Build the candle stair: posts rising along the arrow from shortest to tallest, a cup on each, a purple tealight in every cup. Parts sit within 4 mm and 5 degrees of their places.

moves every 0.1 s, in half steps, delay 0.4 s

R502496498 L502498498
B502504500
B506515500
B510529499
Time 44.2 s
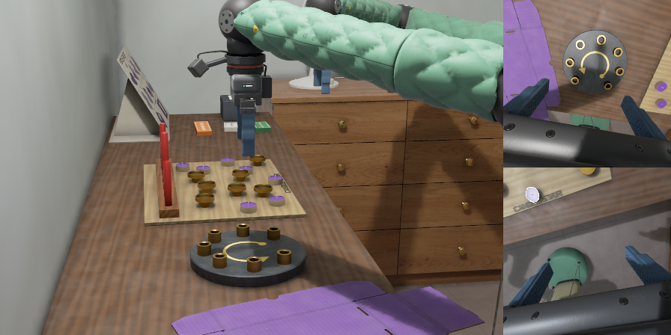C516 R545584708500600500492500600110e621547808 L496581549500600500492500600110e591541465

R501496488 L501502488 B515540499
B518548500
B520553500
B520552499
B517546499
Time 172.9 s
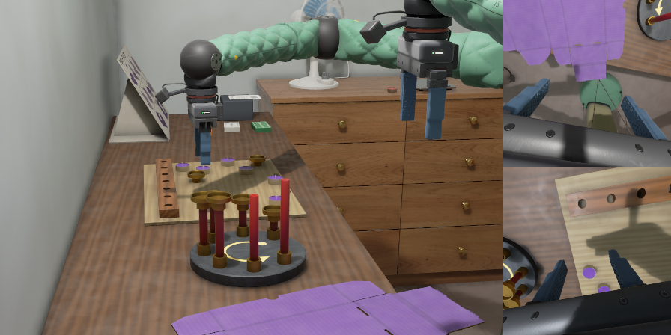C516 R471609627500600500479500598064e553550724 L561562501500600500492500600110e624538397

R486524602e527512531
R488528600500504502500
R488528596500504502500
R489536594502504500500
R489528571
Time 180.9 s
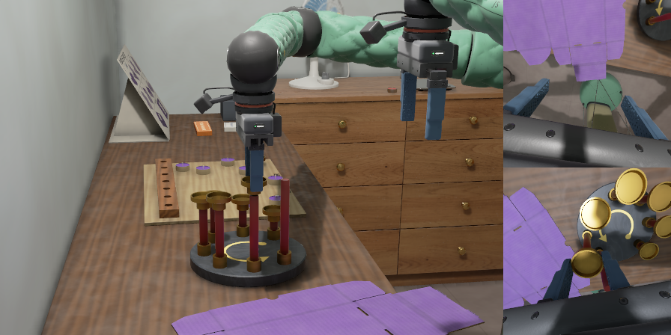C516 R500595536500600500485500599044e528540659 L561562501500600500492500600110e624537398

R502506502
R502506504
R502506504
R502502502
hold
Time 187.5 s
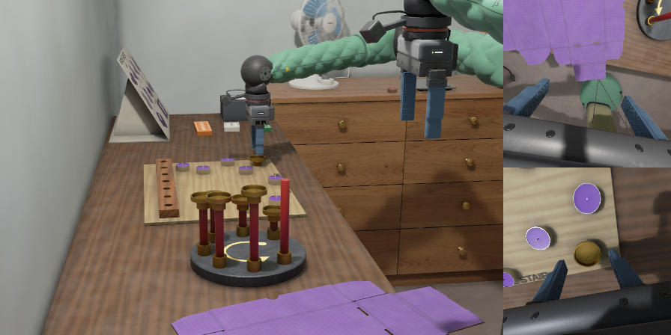C516 R503629715500600500485500599064e616559771 L561561502500600500492500600110e624538397

R502500500
R502496500500500502472
hold
hold
hold
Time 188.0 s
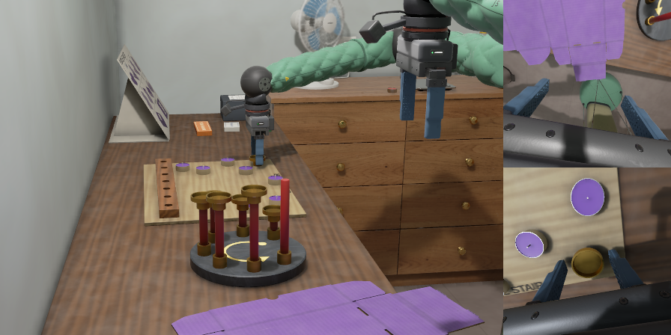C516 R503634715500600500485500599064e615560771 L561561502500600500492500600110e624538397

R502494498
R502482498
R503468494
R505460471e479488494
R506456445
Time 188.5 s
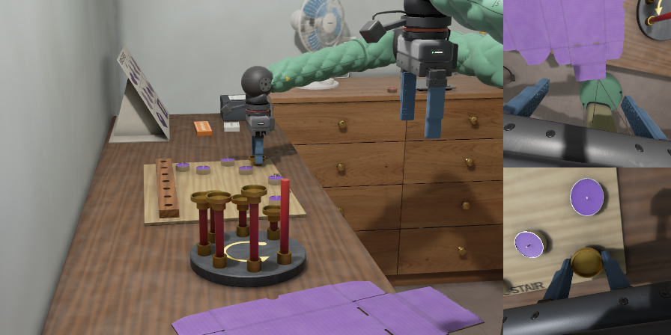C516 R503634715500600500485500599044e615560771 L561561502500600500492500600110e624538397

R506456421
R506458403
R508462397
R510464397e439488470
R509462395e432486467
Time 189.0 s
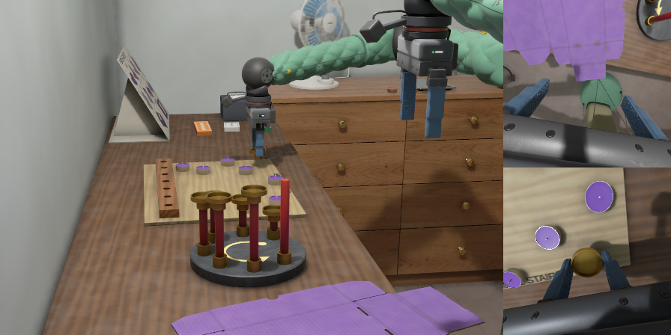C516 R504626707499600500485500599044e612558770 L561561502500600500492500600110e624537397

R510464397e432486463
R509468395
R509466395
R507466395
R509470395
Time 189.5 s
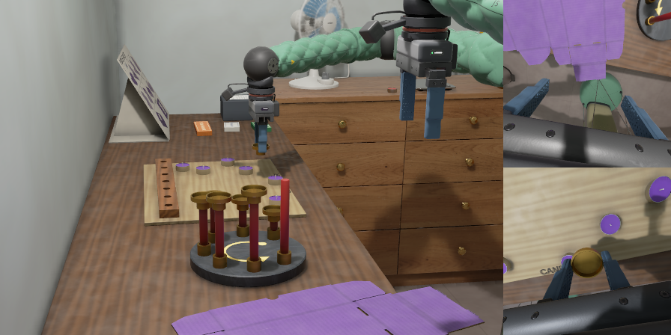C516 R505616678500600500485500599044e597555763 L561561502500600500492500600110e624537397

R510470397e424484441
R509468395e423482437
R509468395e425480433
R510472398
R510470397
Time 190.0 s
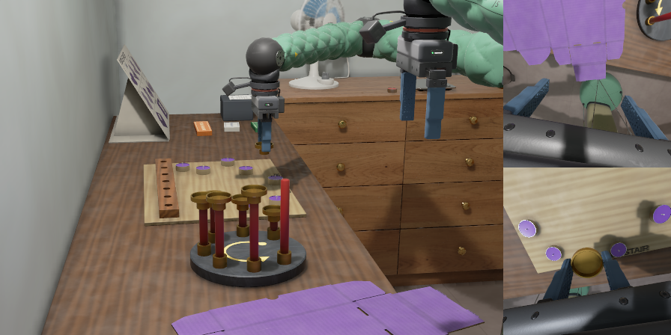C516 R507608649500600500485500599044e579551751 L561562502500600500492500600110e624538397

R508472397
R509472395e431484418
R510474397e435482414
R510474397e439484412
R509474395e440488406
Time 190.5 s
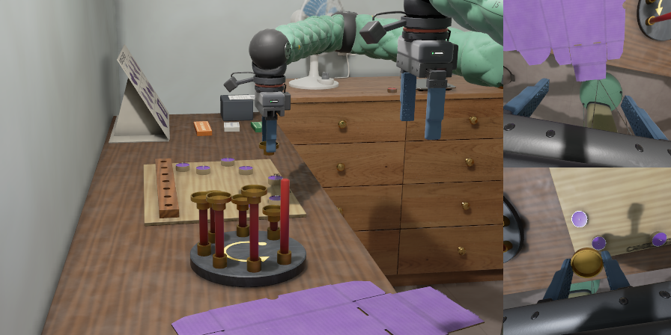C516 R509600620500600500485500599044e560546732 L561562501500600500492500600110e624538397

R508474397e447488409
R508474399e450490405
R509474395e452490398
R510478397e458490400
R510480398e464488401
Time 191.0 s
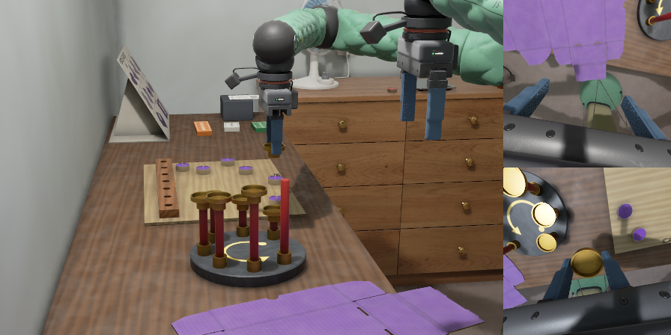C516 R511593588500600501485499599044e545540709 L561562501500600500492500600110e624537397

R509480395
R508484401
R509492409
R508502439
R505510471
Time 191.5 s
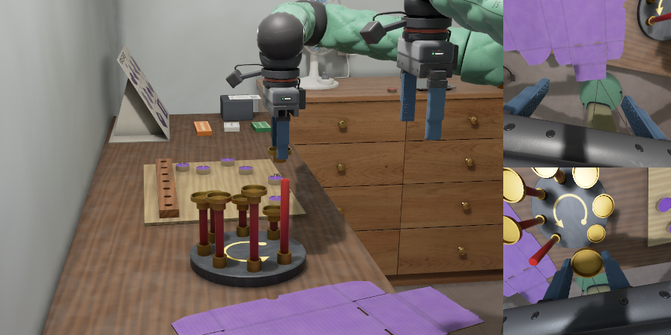C516 R513588561500600501485499599044e534536682 L561562501500600500492500600110e624537397

R503508492
hold
hold
hold
hold
